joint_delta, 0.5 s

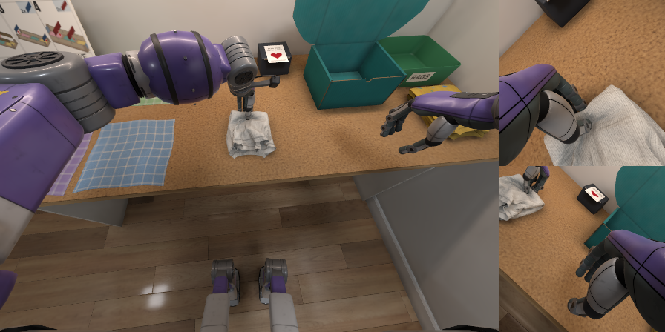R joints 97 104 -69 137 81 -49 19, 387 -317 154, 0 0 -100, 94 33 1, 34, tips 15 23 124, 21 71 125, 4 72 125, -13 72 122. L joints 109 19 -92 83 56 -72 66, 584 5 26, -21 1 -98, -98 6 21, 1, tips 16 -42 122, 21 -58 125, 4 -59 125, -13 -55 122. Torso joints 363. Base. Head 0 62. Camera 170 0 443, 47 0 -88, 0 -100 0

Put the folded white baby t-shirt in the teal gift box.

R499500498500498502501501t500500500i500500500m500500500r500500500 L547534515605506444542499t500492497i499508497m500504498r500501500 T501 B500500500
